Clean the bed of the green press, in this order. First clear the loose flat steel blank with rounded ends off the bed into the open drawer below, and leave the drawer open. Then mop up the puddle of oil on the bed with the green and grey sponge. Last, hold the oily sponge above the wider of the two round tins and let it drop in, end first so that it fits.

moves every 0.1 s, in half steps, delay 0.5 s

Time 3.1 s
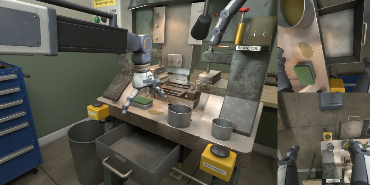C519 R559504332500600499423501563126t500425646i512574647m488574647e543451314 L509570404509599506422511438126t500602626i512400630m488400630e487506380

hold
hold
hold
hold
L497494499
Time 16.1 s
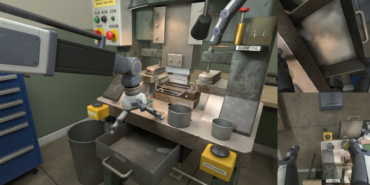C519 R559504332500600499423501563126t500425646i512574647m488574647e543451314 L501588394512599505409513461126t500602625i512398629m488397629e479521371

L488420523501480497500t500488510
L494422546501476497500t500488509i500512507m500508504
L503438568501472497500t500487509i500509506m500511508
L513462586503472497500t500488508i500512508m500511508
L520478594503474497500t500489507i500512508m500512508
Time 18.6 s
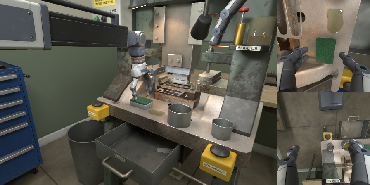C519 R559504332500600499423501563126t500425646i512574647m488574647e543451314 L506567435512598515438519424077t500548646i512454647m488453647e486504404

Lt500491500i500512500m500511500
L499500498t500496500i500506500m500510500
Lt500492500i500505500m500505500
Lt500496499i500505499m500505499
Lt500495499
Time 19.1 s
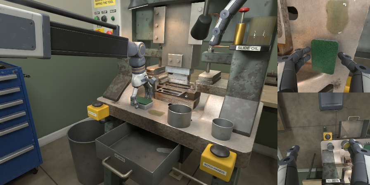C519 R559504332500600499423501563126t500425646i512574647m488574647e543451314 L507577436513598516439520424069t500544646i512458647m488458647e486513404

Lt500495500
Li500504500m500503500
Lt500495500
Lt500495500
Lt500495499m500504499
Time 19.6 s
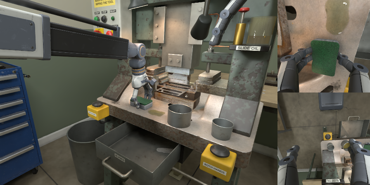C519 R559504332500600499423501563126t500425646i512574647m488574647e543451314 L507578436513598516439520424057t500539646i512465647m488466647e486514404

L496492495t500486497i500510498m500511498
L490480488t500478494i500517496m500517496
L495470472t500477494i500518496m500518496
L514472451t500483496i500514497m500514497
L534482437t500491498i500509499m500509499
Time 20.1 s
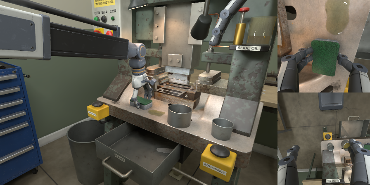C519 R559504332500600499423501563126t500425646i512574647m488574647e543451314 L507578436513598516439520424054t500537646i512466647m488466647e486514404

L546494428t500495500i500505500m500505500
L549500430t500497500i500504500m500504500
L548504434500502500500t500498500i500503500m500503500
L537510450t500498500i500503500m500503500
L520518471i500503500m500503500
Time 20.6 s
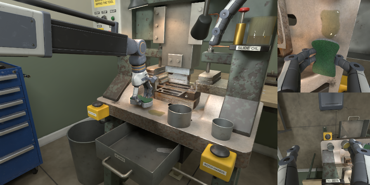C519 R559504332500600499423501563126t500425646i512574647m488574647e543451314 L508574429513598516439521424031t500524644i512476645m488476645e486510399

L508520491t500497499i500503499m500503499
L505516503i500503499m500503499
L507510510t500496499i500503499
L511504513t500496499
L512502517m500503500
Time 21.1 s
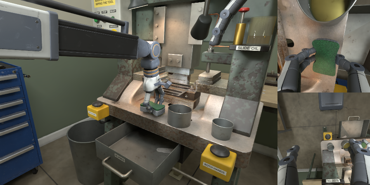C519 R559504332500600499423501563126t500425646i512574647m488574647e543451314 L519575414513598516438521424038t500529646i512474647m488474647e495511385

L514502517i500503500
L514502517
L514502517t500495500
L509502514
L504502507
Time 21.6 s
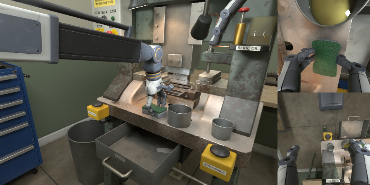C519 R559504332500600499423500563126t500425646i512574647m488574647e543451314 L522578415513598516438521424043t500532646i512472647m488473647e497514386

hold
Lm500503499
hold
L500494500501498496500
L501476496498498492500
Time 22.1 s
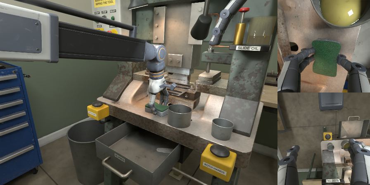C519 R559504332500600499423500563126t500425646i512574647m488574647e543451314 L525578419513598516438520424045t500534646i512471647m488472647e501514390

L501450489496496487500
L503420482493492479500
L506414479491490471500
L510430480489488466500
L513452483487488464500
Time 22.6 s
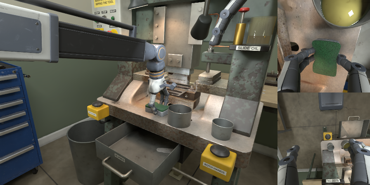C519 R559504332500600499423500563126t500425646i512574647m488574647e543451314 L525578419513598516438521424045t500534646i512471647m488471647e501514390

L516462484487488464500
L519464486487488464500
L518466484486488463500
L518466484487488464500
L514470485487490466500
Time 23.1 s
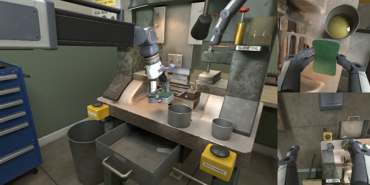C519 R559504332500600499423501563126t500425646i512574647m488574647e543451314 L528561415534593510451527418045t500533646i512471648m488471647e492502388

L513472488491492471500
L510480491493494479500
L506488494496496489500
L501494497498498494500
hold
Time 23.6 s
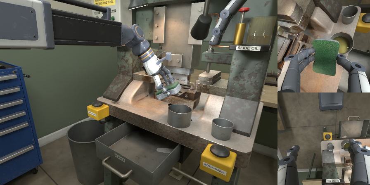C519 R559504332500600499423501563126t500425646i512574647m488574647e543451314 L533552411561579505469530410045t500533646i512471648m488471647e482501387

hold
hold
L500498494498498494500
L500498487496496487500
L498498482491492478500
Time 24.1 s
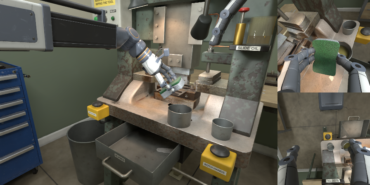C519 R559504332500600499423501563126t500425646i512574647m488574647e543451314 L535549410571571504477529407045t500533646i512471648m488471647e478503386

L500496479489490472500
L501496477487488466500
L503498476488488464500
L503498476488488464500
L503498476487488464500
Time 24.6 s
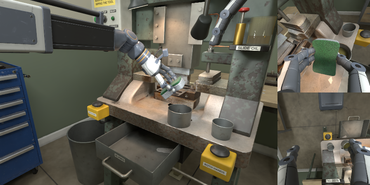C519 R559504332500600499423501563126t500425646i512574647m488574647e543451314 L536549408575566504480528406045t500533646i512471648m488471647e477505385

L502498474487488464500
L502500474487488464500
L503500478487488464500
L505502484487488464500
L506504487489488466500
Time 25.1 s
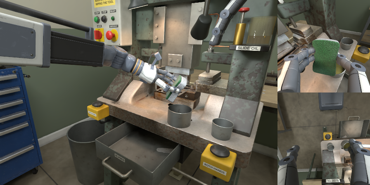C519 R559504332500600499423501563126t500425646i512574647m488574647e543451314 L537548403590542507498521402045t500533646i512471648m488471647e469515378

L507506489490490470500
L504504494493492477500
L501502497493494485500
hold
L499496496499500496500
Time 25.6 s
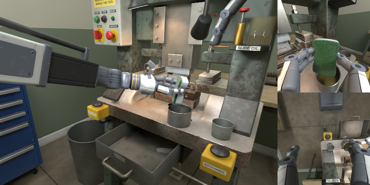C519 R559504332500600499423501563126t500425646i512574647m488574647e543451314 L538549398598517513512509401045t500533646i512471648m488471647e465529370

L499496498
hold
hold
hold
L499508496
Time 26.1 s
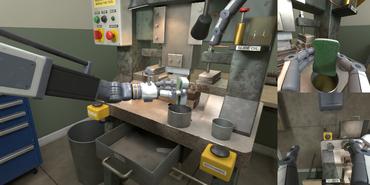C519 R559504332500600499423501563126t500425646i512574647m488574647e543451314 L539550397598501519519500402045t500533646i512471648m488471647e466539366

L501518496
L503526495
L503526495
L501522496
L499516496t500495499i500503499
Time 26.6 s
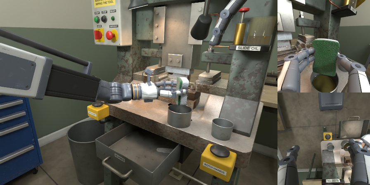C519 R559504332500600499423501563126t500425646i512574647m488574647e543451314 L539550397598500519519500402045t500533646i512471648m488471647e466539366

L497508499t500500499i500498500m500498500
Lt500509500i500488500m500488500
Lt500515499i500482499m500481499
Lt500514499i500483499m500483499
Lt500510499i500489499
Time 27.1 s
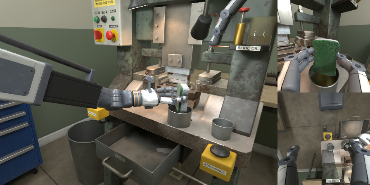C519 R559504332500600499423501563126t500425646i512574647m488574647e543451314 L540557396598500519519500402045t500533646i512471648m488471647e467544366

L499498498t500504500m500495500
Li500499500m500499500
hold
hold
hold
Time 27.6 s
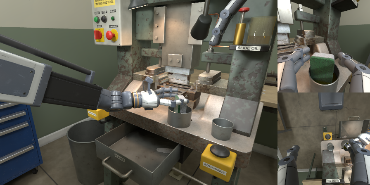C519 R559504332500600499423501563126t500425646i512574647m488574647e543451314 L540558396598500519519500402074t500547646i512455647m488455647e467545366

hold
L482492495
L462488491
L439482488
L428476485
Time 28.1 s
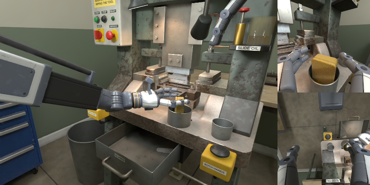C519 R559504332500600499423501563126t500425646i512574647m488574647e543451314 L540558396598500519519500402083t500551646i512451647m488451647e467546366

L415468483
L408462481
L406460482
L415462483
L437470487
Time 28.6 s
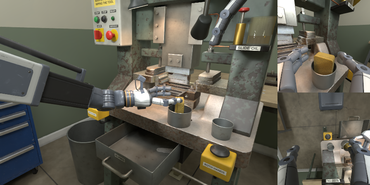C519 R559504332500600499423500563126t500425646i512574647m488574647e543451314 L531555395598500519519500402083t500551646i512451647m488451647e461544364

L460480492
L480490496
hold
hold
hold
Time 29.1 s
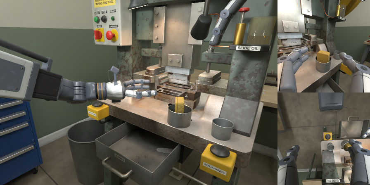C519 R559504332500600499423500563126t500425646i512574647m488574647e543451314 L511547391598500519519500402083t500551646i512451647m488451647e442535359

hold
hold
hold
hold
hold
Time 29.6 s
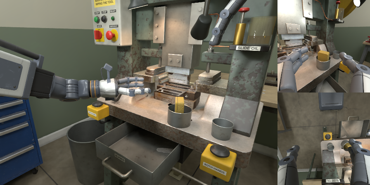C519 R559504332500600499423501563126t500425646i512574647m488574647e543451314 L505545390598500519519500402083t500551646i512451647m488451647e437533357

L499496498
hold
hold
hold
hold
